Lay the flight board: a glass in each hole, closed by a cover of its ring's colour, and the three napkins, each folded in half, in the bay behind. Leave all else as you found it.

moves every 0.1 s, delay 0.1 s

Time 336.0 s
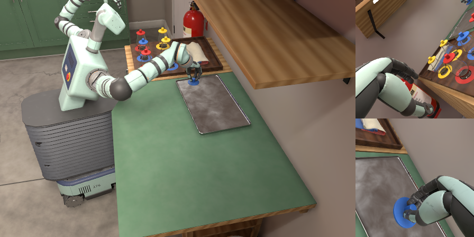C540 R515694562500600499582501557009t513529604i518550605m503551605e450678501 L402675726541591491412542520052t513493605i518429606m504428606e315697723

R490494533e545539520
R487493537501499500500e536521525
R483492542
R483493543500499500500
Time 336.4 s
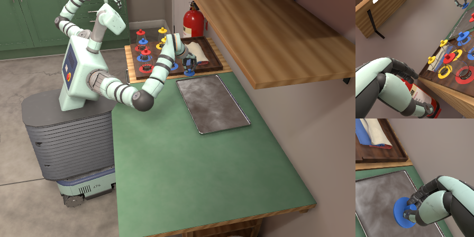C540 R511692578500600500582500558009t513529604i518550605m503551605e467689511 L402675726541591491412542520052t513493605i518429606m504428606e315697723

R484494543
R484495542501499500500
R482495542501498500500
R481494541
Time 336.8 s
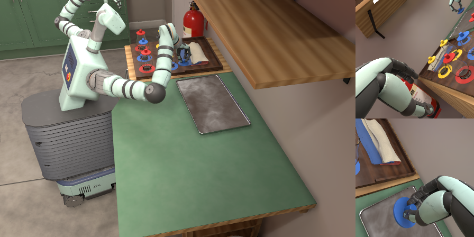C540 R504690598500600500581500559009t513529604i518550605m503551605e477687525 L402675726541591491412542520052t513493605i518429606m504428606e315697723

R482494541501498500500
R482495539
R483497537
R484497533500499500500
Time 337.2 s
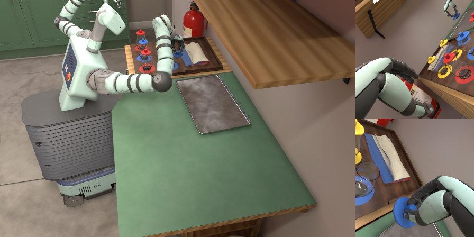C540 R496688616500600500580500561009t513529604i518550605m503551605e482682540 L402675726541591491412542520052t513493605i518429606m504428606e315697723

R486497530
R487498527
R489500523e504501525
R490502518
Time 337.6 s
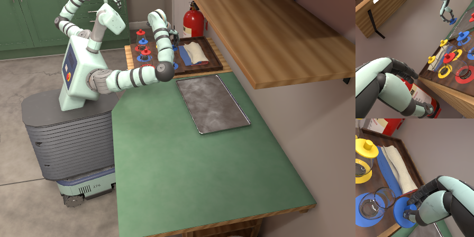C540 R491688630501600499579500561009t513529604i518550605m503551605e484679552 L402675726541591491412542520052t513493605i518429606m504428606e315697723

R492504514
R494505511
R495503508
R497501504
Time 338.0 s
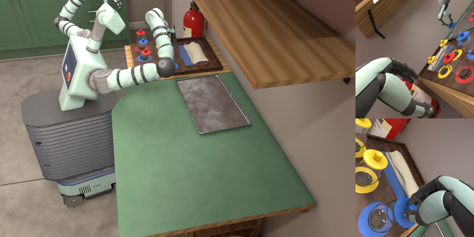C540 R488690637500600499579500561009t513529604i518550605m503551605e484679558 L402675726541591491412542520052t513493605i518429606m504428606e315697723

R499499500501500500500
hold
hold
hold
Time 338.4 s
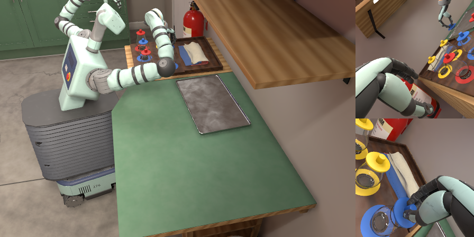C540 R488691638500600500579500561009t513529604i518550605m503551605e484680558 L402675726541591491412542520052t513493605i518429606m504428606e315697723

hold
R499499498
R500499497
hold
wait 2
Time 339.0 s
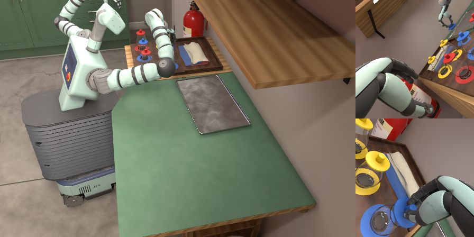C540 R488691637500600500579500561009t513529604i518550605m503551605e484680557 L402675726541591491412542520052t513493605i518429606m504428606e315697723

R498501499
R498504499
R499507499
R499508498
R499506498
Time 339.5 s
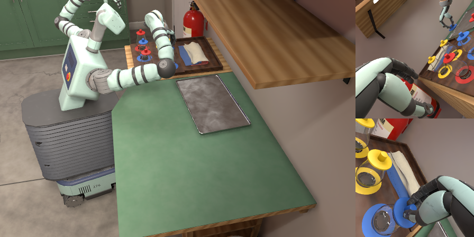C540 R487694637500600500579500561009t513529604i518550605m503551605e485682557 L402675726541591491412542520052t513493605i518429606m504428606e315697723

R499502499
R499500499
hold
hold
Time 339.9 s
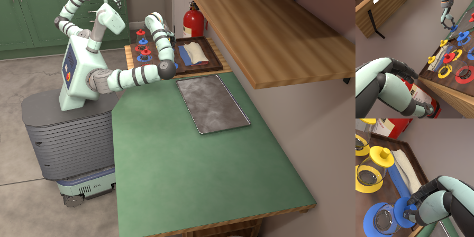C540 R487695637501600500579499561009t513529604i518550605m503551605e485682557 L402675726541591491412542520052t513493605i518429606m504428606e315697723

R500499499t500507498i500495498m500497499
Rt500502499i500498499m500499499
Rt500499500i500501500m500501500
Rt500499500i500502500m500502500
Rt500499500i500502500m500502500
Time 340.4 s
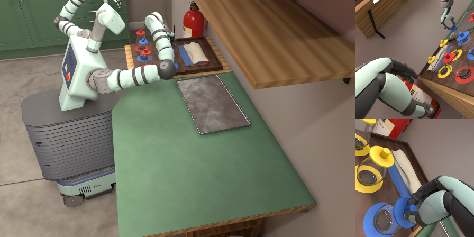C540 R487695637500600500579500561012t513527604i518551605m503552605e485682557 L402675726541591491412542520052t513493605i518429606m504428606e315697723

Rt500498500i500503500m500503500
Rt500494500i500506500m500505500
Rt500489500i500511500m500510500
Rt500489500i500510500m500509500
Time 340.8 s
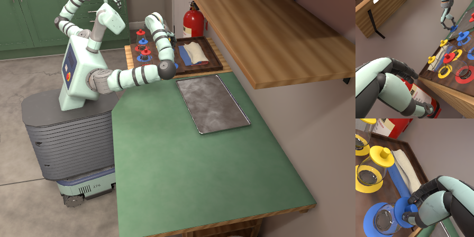C540 R487695637500600500579500561023t512522605i518557605m503558605e485682557 L402675726541591491412542520052t513493605i518429606m504428606e315697723

hold
hold
hold
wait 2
R499492498
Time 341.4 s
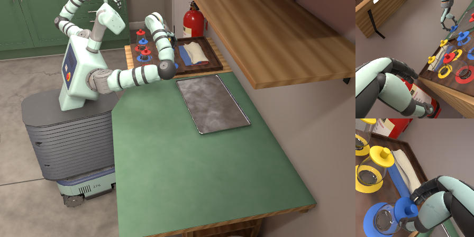C540 R487695637500600500579500561037t512515604i518564605m503564605e485682557 L402675726541591491412542520052t513493605i518429606m504428606e315697723

R500486498t500499500i500502500m500501500
R501483494
R503482487t500498500i500502500m500502500
R506483478t500496500i500504500m500504500e498498485
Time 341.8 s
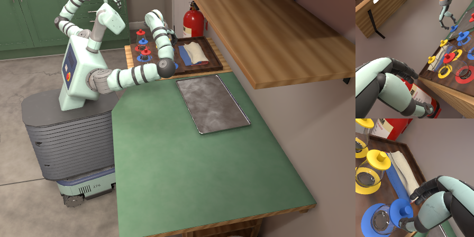C540 R488690636500600500579500561039t512514604i518565605m503565605e484678555 L402675726541591491412542520052t513493605i518429606m504428606e315697723

R509486470t501497500i500502500m500502500e498502478
R512489464500501500500t501493500i500507500m500507500e497505471
R515490459500502500500t500498500i500502500m500502500e494503468
R516490457500503500500t500493500i500506500m500507500e492504467
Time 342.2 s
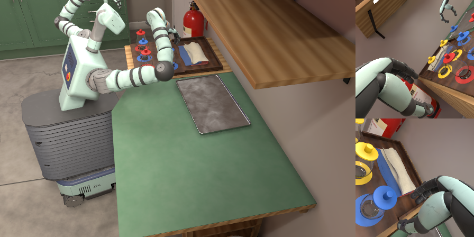C540 R492685622500600500580499561049t513509605i518570605m503570605e482679542 L402675726541591491412542520052t513493605i518429606m504428606e315697723

R516491457499504500500t500498500i500501500m501502500e491504468
R516494457499504500500t500493500i500507500m501507500e490505469
R516495457500504500500t500498500i500502500m500502500
R515495456500504500500t500493500i500507500m500507500
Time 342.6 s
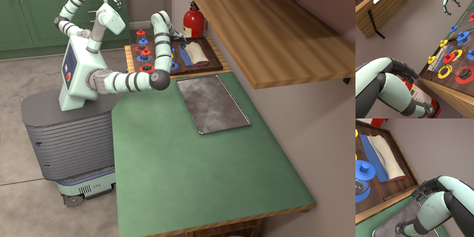C540 R500682603500600501583499556059t513504605i518575605m504575605e476681527 L402675726541591491412542520052t513493605i518429606m504428606e315697723

R513496457499503500500t500497500i500502500m500502500
R512496459499503500500t500492500i500507500m500507500
R511496461500503500500t500497500i500503500m500503500
R510497465500503500500t500493499i500507499m500508499
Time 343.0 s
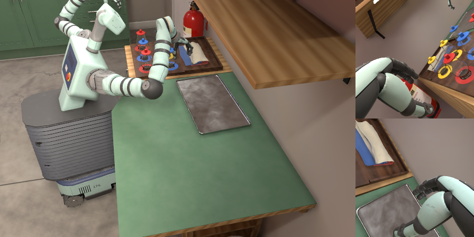C540 R506681585500600501585500552071t513497605i518581606m504581606e468682514 L402675726541591491412542520052t513493605i518429606m504428606e315697723

R509498468499503500500t500497500i500503500m500504500
R508498472t500494499i500506499m500506500
R506498475500502500500t500499500i500501500m500501500
R505498478t500497499i500502499m500503500
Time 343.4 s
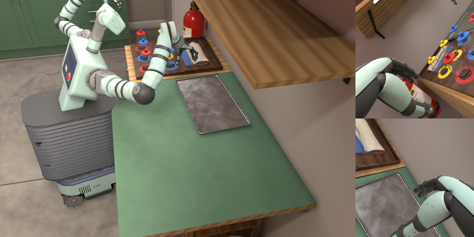C540 R510680571500600500587500549081t512492604i518587605m503587605e460681507 L402675726541591491412542520052t513493605i518429606m504428606e315697723

R504498482
R503498486500501500500
R502499489
R500499494500501499500
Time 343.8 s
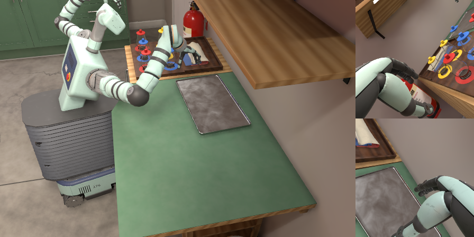C540 R512680564500600501588500547081t512490603i518588604m503589605e456680504 L402675726541591491412542520052t513493605i518429606m504428606e315697723

hold
hold
hold
hold
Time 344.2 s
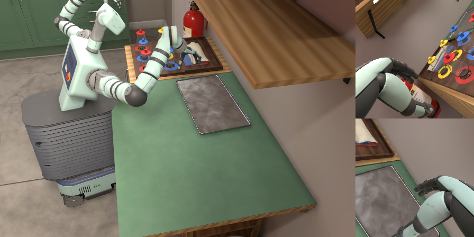C540 R512680563500600500588499547081t512489603i518589604m503589605e455680504 L402675726541591491412542520052t513493605i518429606m504428606e315697723

hold
hold
R499499500
hold
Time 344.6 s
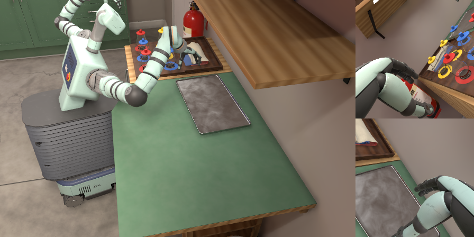C540 R512680563500600500588499547081t512489603i518589604m503589605e455680504 L402675726541591491412542520052t513493605i518429606m504428606e315697723

hold
hold
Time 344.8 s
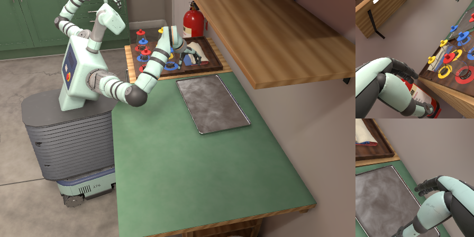C540 R512680563500600500588499547081t512489603i518589604m503589605e455680504 L402675726541591491412542520052t513493605i518429606m504428606e315697723

hold
hold
hold
hold
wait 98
done
